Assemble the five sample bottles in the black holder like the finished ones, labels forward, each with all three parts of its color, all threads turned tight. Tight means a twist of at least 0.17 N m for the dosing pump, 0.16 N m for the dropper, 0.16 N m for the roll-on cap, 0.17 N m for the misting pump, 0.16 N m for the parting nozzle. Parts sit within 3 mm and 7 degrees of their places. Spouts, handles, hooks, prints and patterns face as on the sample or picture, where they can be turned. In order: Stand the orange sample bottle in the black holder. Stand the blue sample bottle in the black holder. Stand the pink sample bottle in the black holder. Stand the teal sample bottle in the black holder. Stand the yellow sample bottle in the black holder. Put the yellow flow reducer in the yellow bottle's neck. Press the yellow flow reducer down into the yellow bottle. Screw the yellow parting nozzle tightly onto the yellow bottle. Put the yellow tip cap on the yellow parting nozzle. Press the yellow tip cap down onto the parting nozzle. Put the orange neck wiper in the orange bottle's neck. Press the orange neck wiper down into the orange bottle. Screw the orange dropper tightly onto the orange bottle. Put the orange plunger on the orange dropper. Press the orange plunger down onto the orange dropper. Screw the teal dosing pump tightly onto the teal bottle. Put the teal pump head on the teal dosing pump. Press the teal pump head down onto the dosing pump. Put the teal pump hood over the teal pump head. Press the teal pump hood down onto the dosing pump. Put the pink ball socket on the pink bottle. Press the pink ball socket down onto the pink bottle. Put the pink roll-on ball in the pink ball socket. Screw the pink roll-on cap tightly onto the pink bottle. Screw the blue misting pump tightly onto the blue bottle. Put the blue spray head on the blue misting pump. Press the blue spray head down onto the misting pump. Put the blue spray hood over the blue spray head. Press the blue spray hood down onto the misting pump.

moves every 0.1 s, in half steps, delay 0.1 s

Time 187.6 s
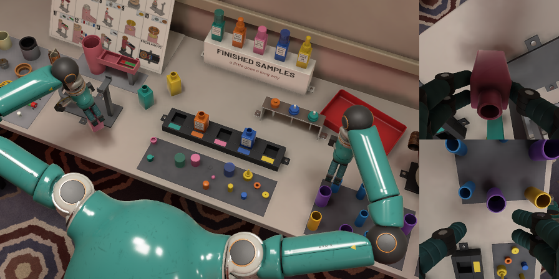C558 R595837443500600500460500408047t500467645i512531647m488531647e607802374 L420853494516598508453500588032t500526645i512476646m488476647e350806448

L562502423500568500500
L573500423500578500500
L580500427499582501500
L585500437500582500500
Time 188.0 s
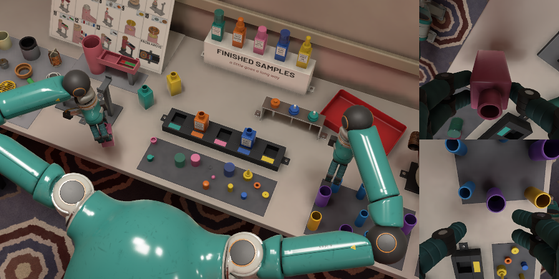C558 R595837443500600500460500408047t500467645i512531647m488531647e607802374 L433853479517598501499499600032t500526645i512476646m488476647e354804456

L591500454499580499500e570476580
L600500470499580499500e590472588
L606500487500580500500e610476590
L612502498500580500500e624486587
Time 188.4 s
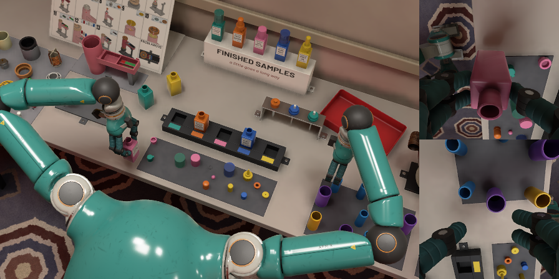C558 R595837443500600500460500408047t500467645i512531647m488531647e607802374 L456853470513599489563500577032t500526645i512476646m488476647e374798475

L619500517499582499500e638496578
L625500533499582499500e649506567
L633500549500582497500e656512551
L637500561501580499500e661516534
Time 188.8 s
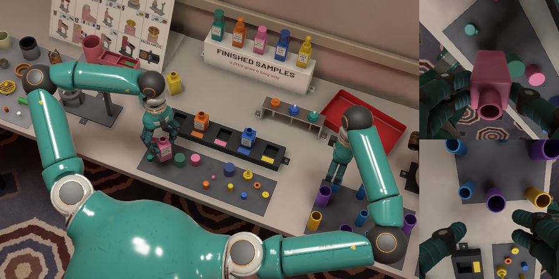C558 R595837443500600500460500408047t500467645i512531647m488531647e607802374 L479853475505598483594501534032t500526645i512476646m488476647e406799489

L632500564501576499500e656520516
L623500565501570499500e648518497
L609504565503558497500
L591508564503546497500
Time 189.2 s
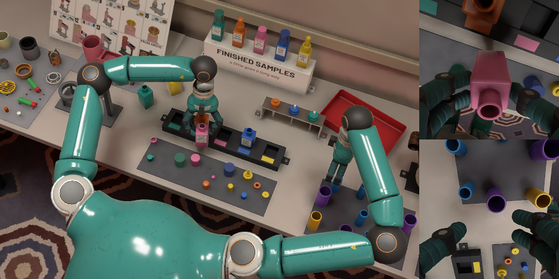C558 R595837443500600500460500408047t500467645i512531647m488531647e607802374 L507853489496598481598501480032t500526645i512476646m488476647e439803489

L559516551501530499500
L531522532501516499500
L510516515
L503506506
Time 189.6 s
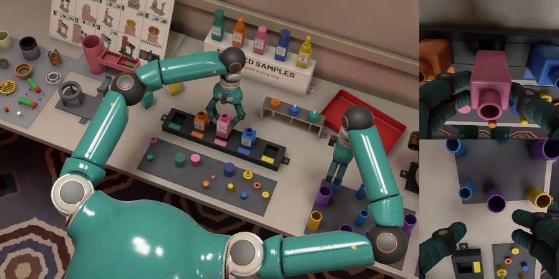C558 R595837444500600500460500408047t500467645i512531647m488531647e607802374 L518857497493598482592500461032t500526645i512476646m488476647e452807486

L500500503503500500500
hold
hold
L499502501
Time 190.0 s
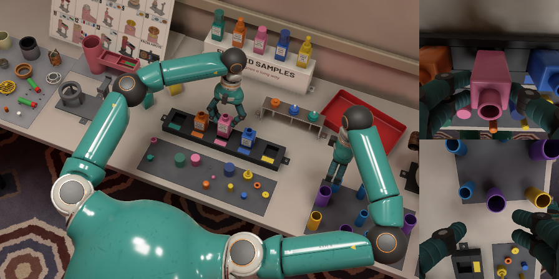C558 R595837443500600500460500408047t500467645i512531647m488531647e607802374 L518857498493598484592500461032t500526645i512476646m488476647e452807486

L499504501
L499508499500498500500
L499510499
L499512501
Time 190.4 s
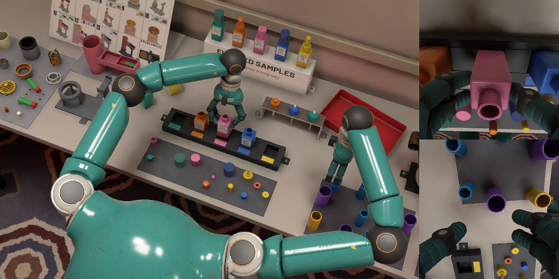C558 R595837443500600500460500408047t500467645i512531647m488531647e607802374 L518859498493598484592500462032t500526645i512476646m488476647e451807487

L500516500
L500518500
L500518500
L500518500
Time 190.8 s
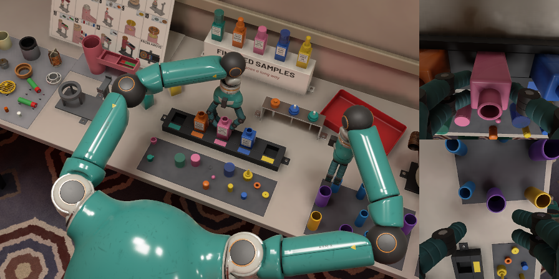C558 R595837443500600500460500408047t500467645i512531647m488531647e607802374 L518862498493598484592500461032t500526645i512476646m488476647e451809487

L500518500
L500514500
L500508500
hold
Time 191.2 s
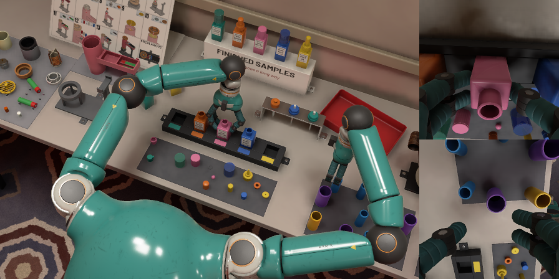C558 R595837443500600500460500408047t500467645i512531647m488531647e607802374 L518865498493598484592500462032t500526645i512476646m488477646e451811488

hold
Lt500490497i500507498m500508498
L499500501t500498500i500501500m500501500
Lt500501500i500499500m500499500
L500496500t500502500i500497500m500497500
L500486500t500503500i500496500m500496500
L500468500t500505500i500494500m500494500
L499440501
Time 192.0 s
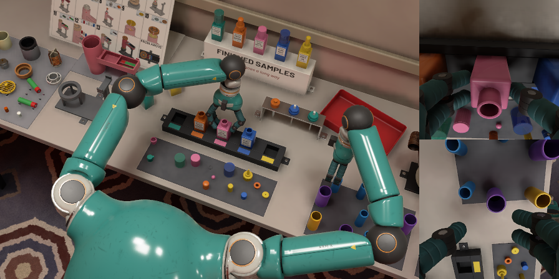C558 R595837444500600500460500408047t500467645i512531647m488531647e607802374 L518862498493598484592500461041t500530646i512472647m488472647e451809487

L494420503501498499500t500502500
L475422512501490499500m500498500
L448440525501482499500
L419468542504468498500
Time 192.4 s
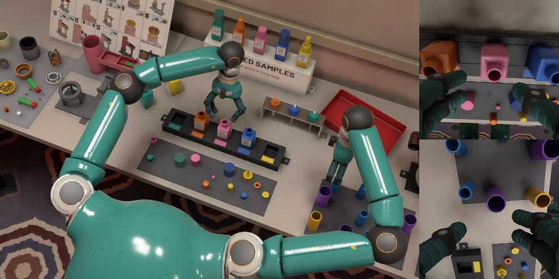C558 R595837443500600500460500408047t500467645i512531647m488531647e607802374 L514848500495599484594500466046t500533646i512469647m488469647e446802487

L400488554507454498500
L390498558508442500500e386488516
L391500557510436501500e388488504
L391502557510434501500e397492498
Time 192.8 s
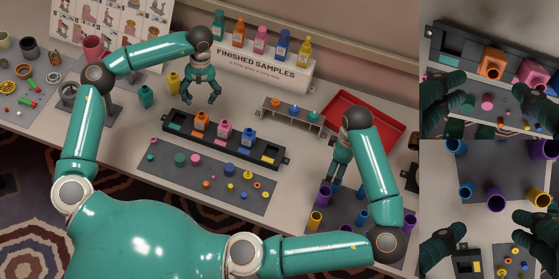C558 R595837444500600500460500408047t500467645i512531647m488531647e607802374 L493845511501599489600500502047t500533646i512469647m488469647e421799490

L390508558509432503500
L390516558507436504500
L394526557509442505500
L405536551507454504500
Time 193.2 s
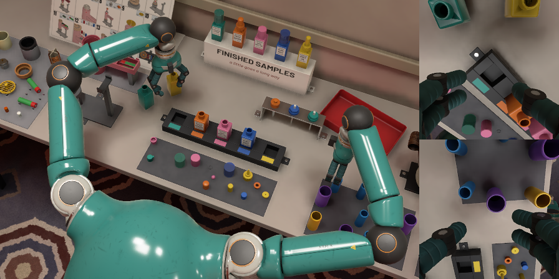C558 R595837443500600500460500408047t500467645i512531647m488531647e607802374 L466848525502600498584499554047t500533646i512469647m488469647e402800489

L421540543504466504500
L447532530502480504500
L476516513501492501500
L493506504
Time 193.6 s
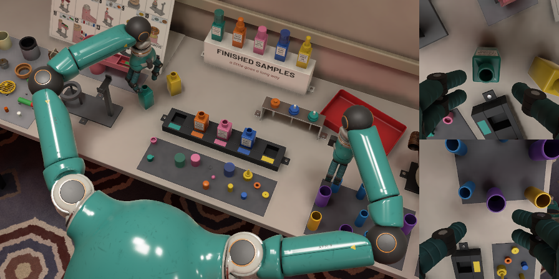C558 R595837443500600500460500408047t500467645i512531647m488531647e607802374 L454854532500600500574500567047t500533646i512469647m488469647e395803487

hold
L500500500
hold
L501500499
L501508499
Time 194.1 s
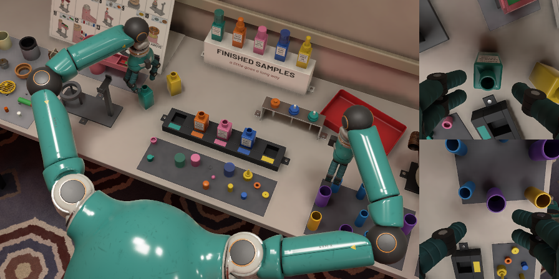C558 R595837443500600500460500408047t500467645i512531647m488531647e607802374 L454855532500600500574500567047t500533646i512469647m488469647e394803487

L503516497
L500530497e499504501
L500542497
L499544499
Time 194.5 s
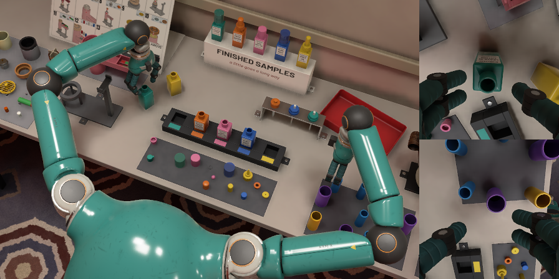C558 R595837443500600500460500408047t500467645i512531647m488531647e607802374 L454861531500600500574500567047t500533646i512469647m488469647e394805488

L500536500t500496500i500504500m500505500
L500522500t500495500i500505500
L500512500t500495500i500505500m500505500
Lt500495500i500505500m500505500
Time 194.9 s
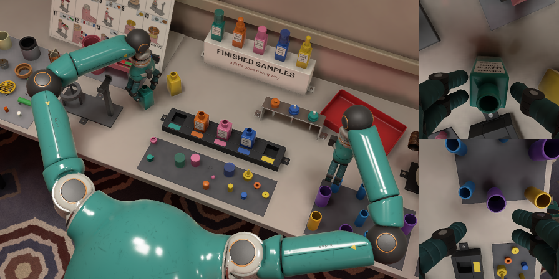C558 R595837443500600500460500408047t500467645i512531647m488531647e607802374 L454866531500600500574500567038t500528646i512473647m488473647e393807488

L500502500t500495500i500505500m500505500
Lt500499500i500505500m500505500
Lt500494498i500504499m500504499
L500500500t500488496i500508497m500508497
L503492500500494500500t500482494i500511496m500512496
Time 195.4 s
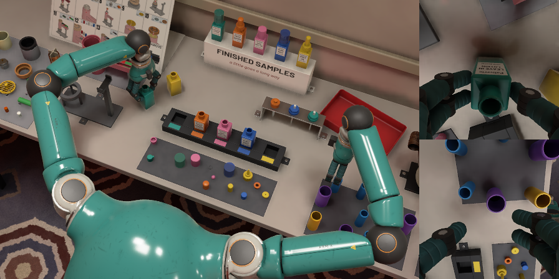C558 R595837443500600500460500408047t500467645i512531647m488531647e607802374 L454867531500600500574500567034t500527646i512475647m488475647e393807488

L507482496500486500500
L515466490500466500500i500512497
L525456482500442500500
L539458474500418500500
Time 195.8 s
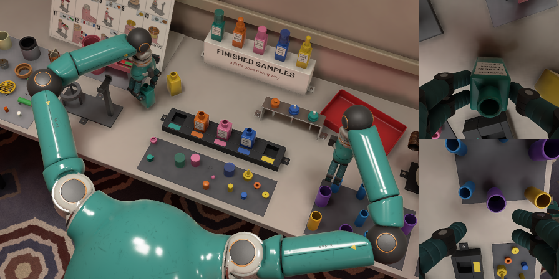C558 R595837443500600500460500408047t500467645i512531647m488531647e607802374 L457860529500600501555499584033t500526645i512476646m488476646e395804488

L549466466500400500500e528470499
L556478462500392500500e533472501
L557490460500390500500e537476502
L557498460499390499500
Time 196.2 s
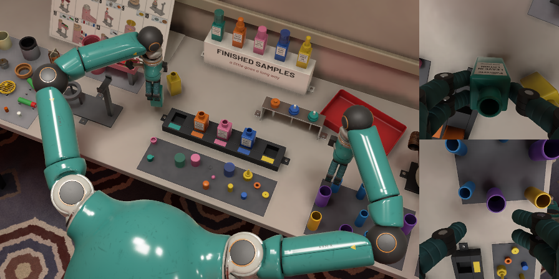C558 R595837443500600500460500408047t500467645i512531647m488531647e607802374 L469855521499600501480498598033t500526645i512476646m488476646e402798488

L556500462499392499500
L550500468499396501500
L543500472499406501500
L531502479500428500500
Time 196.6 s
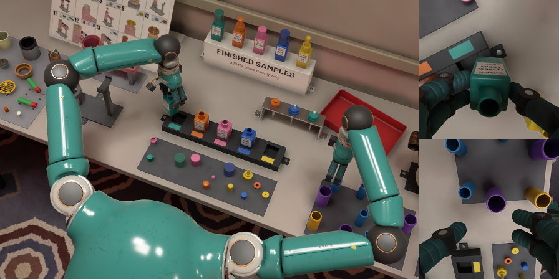C558 R595837443500600500460500408047t500467645i512531647m488531647e607802374 L479855515498600501423498564033t500526645i512476646m488476646e410796489

L518504487500454500500
L508506494499478499500
L503510500500492497500
L500508500
